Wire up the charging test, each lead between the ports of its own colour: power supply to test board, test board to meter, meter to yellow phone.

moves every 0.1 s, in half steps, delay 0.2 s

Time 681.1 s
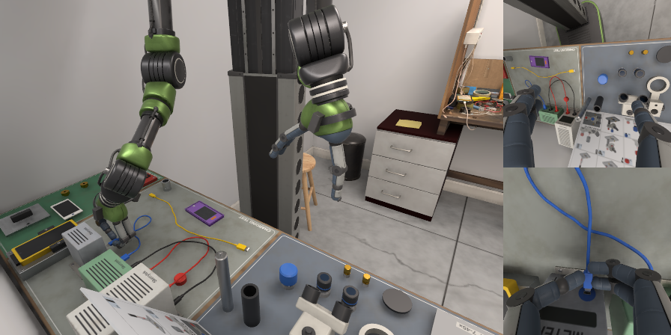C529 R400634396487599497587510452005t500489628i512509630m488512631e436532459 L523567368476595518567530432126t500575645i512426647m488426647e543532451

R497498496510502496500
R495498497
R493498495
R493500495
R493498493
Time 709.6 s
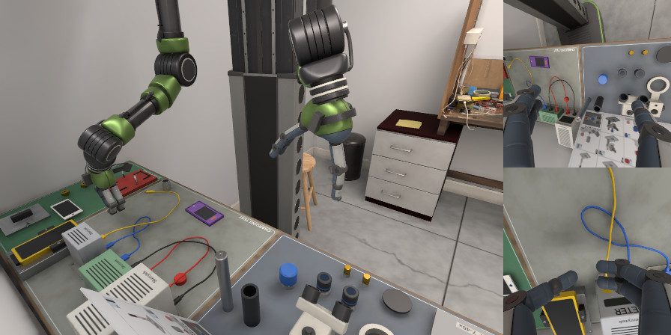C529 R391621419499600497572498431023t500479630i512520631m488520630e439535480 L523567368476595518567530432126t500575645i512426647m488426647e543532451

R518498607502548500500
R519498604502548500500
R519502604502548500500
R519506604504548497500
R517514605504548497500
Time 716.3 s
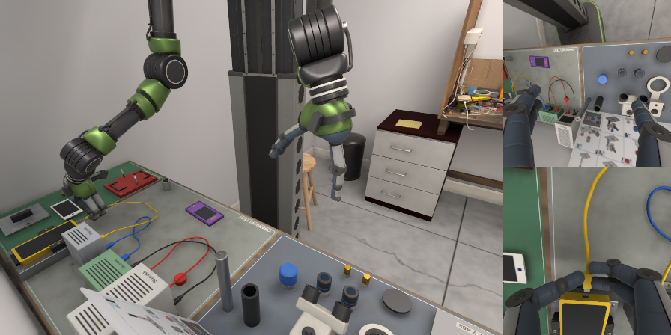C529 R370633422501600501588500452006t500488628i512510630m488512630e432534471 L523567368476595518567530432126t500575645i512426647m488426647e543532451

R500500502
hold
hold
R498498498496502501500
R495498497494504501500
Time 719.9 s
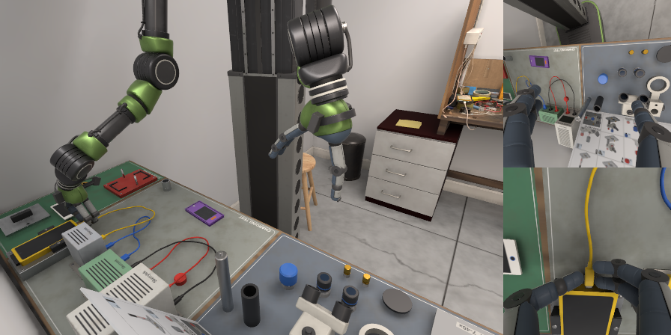C529 R366634418501600499587499451016t500485628i512518630m488519631e428533467 L523567368476595518567530432126t500575645i512426647m488426647e543532451

Rt500498501i500499500m500499500
Ri500499500
hold
hold
R502500500498504502500
R502502500497508505500
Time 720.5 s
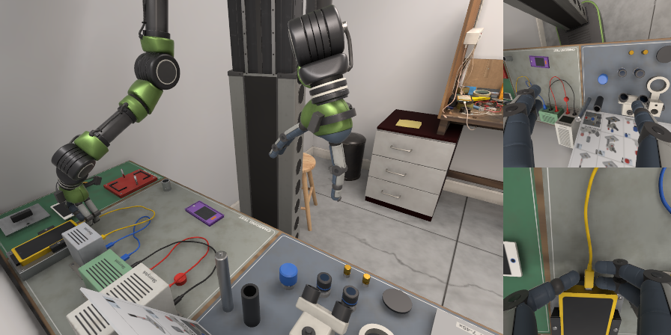C529 R366634419501600499587499451019t500482629i512518630m488518631e429533467 L523567368476595518567530432126t500575645i512426647m488426647e543532451

R504506499493516507500
R504508499491520508500
R504506499491520508500
R502504500493516507500
hold
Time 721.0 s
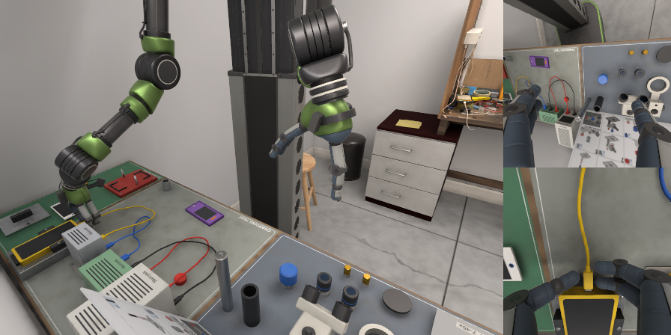C529 R367635418496600494582500442019t500482629i512518630m488518631e429533468 L523567368476595518567530432126t500575645i512426647m488426647e543532451

hold
hold
Rt500504500i500496500m500496500
Ri500495500m500495500
Rt500505500i500495500m500495500
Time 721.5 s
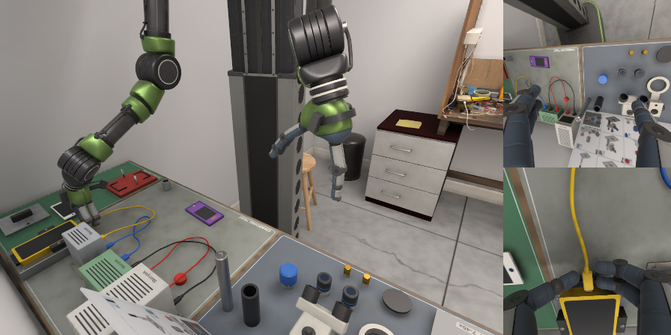C529 R367636418494600493579501439018t500482629i512517630m488517631e429533468 L523567368476595518567530432126t500575645i512426647m488426647e543532451

Rt500505500i500495500m500495500
Rt500502499i500499499m500498499
Rt500505496i500497498m500495497
Rt500509493i500494496m500492495
Rt500511493i500492496m500490495
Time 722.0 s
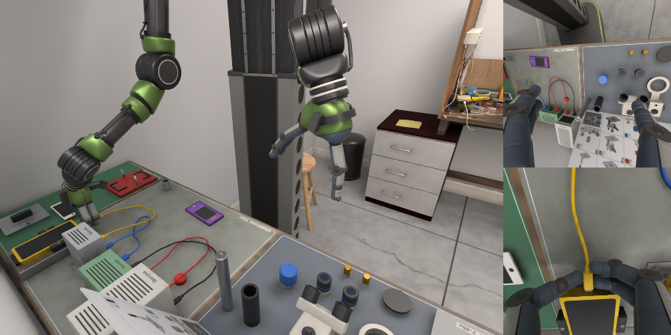C529 R367636418494600493579501439008t500487629i512511630m488513631e429533468 L523567368476595518567530432126t500575645i512426647m488426647e543532451

R500500500
hold
hold
hold
hold
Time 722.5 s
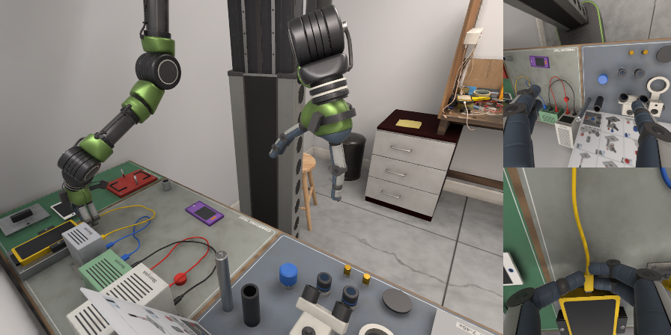C529 R367636418494600493579501439004t500489627i512509628m488513630e429533468 L523567368476595518567530432126t500575645i512426647m488426647e543532451

R500498500503502495500
R500496500509502492500
R500496498511502490500
R500494498513502492500
R495494493509502494500
R489494486
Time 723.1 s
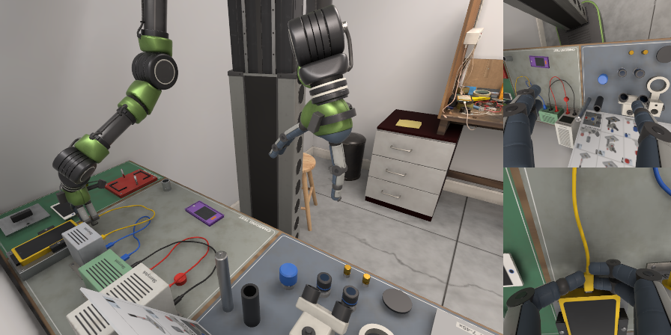C529 R367636418498600498579500438004t500489627i512510629m488513630e427532464 L523567368476595518567530432126t500575645i512426647m488426647e543532451

R487492480
R484492476
R482492477498500500500
hold
hold
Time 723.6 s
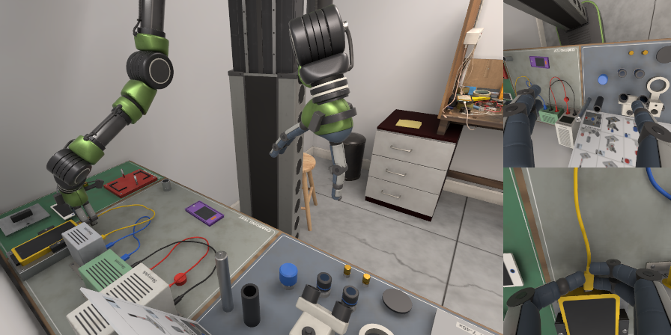C529 R367635418500600501578501438004t500490627i512510629m488512630e425531462 L523567368475595518566530431126t500575645i512426647m488426647e543532451

hold
R485494482
hold
R487494486t500507496i500494498m500492496
R492496491t500501499i500500499m500497498
R497498496500500500500t500494502i500506502m500503500
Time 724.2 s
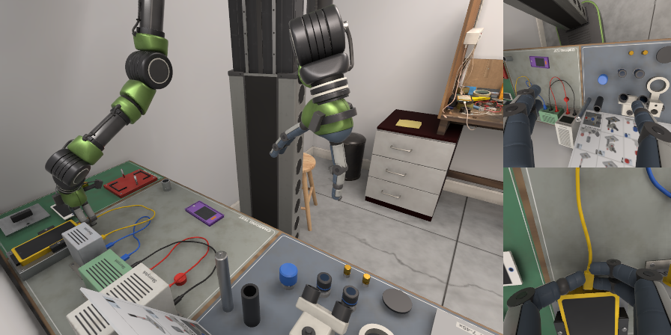C529 R366635417500600501578500438004t500490627i512510629m488512630e424531461 L523567368475595518566530431126t500575645i512426647m488426647e543532451

R500498502t500492502i500507502m500505500
R503500506502500500500t500492502i500507502m500505500
Rt500496501i500505501m500505501
R505500505m500505500
Ri500501500m500503501
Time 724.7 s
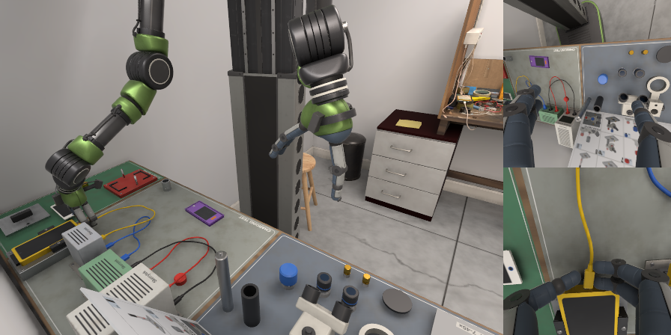C529 R366635417500600500579500438017t500482629i512517631m488515630e425532462 L523567368476595518567530432126t500575645i512426647m488426647e543532451

Ri500499500m500501500
Rm500499500
Rm500498500
hold
hold
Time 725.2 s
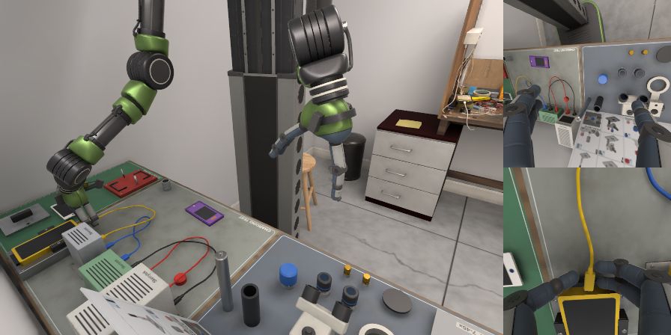C529 R367635418500600501578501438021t500481629i512518631m488519631e425532462 L523567368476595518567530432126t500575645i512426647m488426647e543532451

hold
R502498502
hold
hold
R502498502
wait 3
R505484503
R508466509
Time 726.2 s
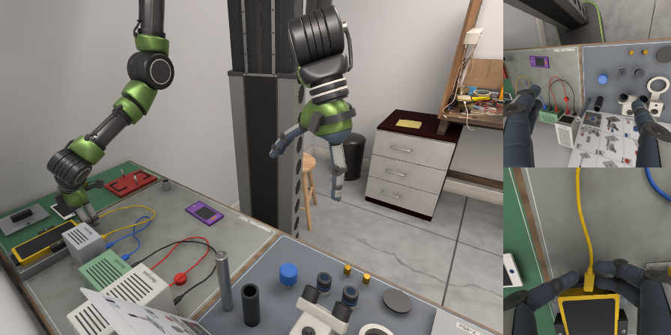C529 R367635418500600501578501438020t500481629i512518631m488518631e426532463 L523567368476595518567530432126t500575645i512426647m488426647e543532451

R516442522
R526422534t500496500i500504500m500504500
R536406545t500488500i500512500m500512500
R543396552
R545398553
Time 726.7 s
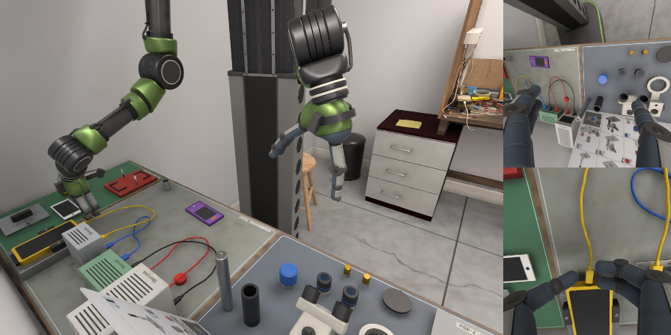C529 R370623422500600501578501438028t500477630i512522631m488522631e434534473 L523567368476595518567530432126t500575645i512426647m488426647e543532451

R541406550
R533426539
R523446529
R513468518
hold
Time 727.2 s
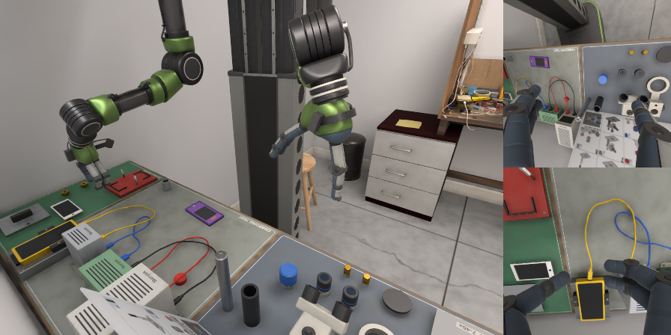C529 R378606431500600501578501438043t500469630i512530631m488530631e444534486 L523567368476595518567530432126t500575645i512426647m488426647e543532451

hold
hold
hold
R495512495t500508500i500491500m500491500
R489526486t500502499i500498499m500499499
R477548471500502500500t500506497i500495498m500496498
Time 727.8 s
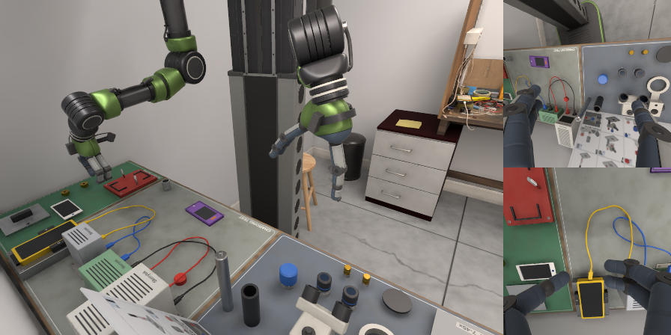C529 R378604432500600501578501438040t500471630i512528631m488528631e445534487 L523567368476595518567530432126t500575645i512426647m488426647e543532451

R469566459t500505500i500495500m500495500
R461582450498504500500t500504501m500496501
R459588448t500503502i500496501m500496501
R464588453t500501500i500499500m500499500
R469582461t500506497i500495498m500495498
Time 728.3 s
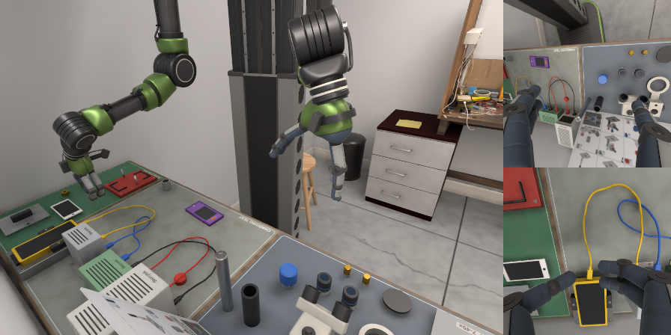C529 R373616425500600501577500437027t500477629i512521631m488522631e439535479 L523567368476595518567530432126t500575645i512426647m488426647e543532451

R479570473t500502500i500498500m500497500
R487558484t500503499i500497499m500497499
R495544493t500498502i500501501m500501501
R498532498t500500501i500500501m500500501
R500518500
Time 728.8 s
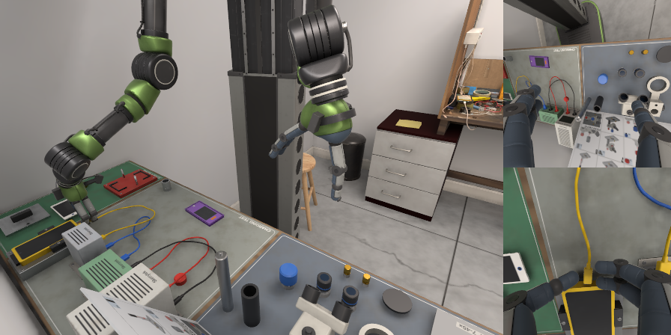C529 R367633418500600501577500436020t500481628i512518630m488518630e427532464 L523567368476595518567530432126t500575645i512426647m488426647e543532451

hold
hold
Rt500504500i500495500m500496500
Rt500505500m500495500
Rt500505500i500494500m500495500
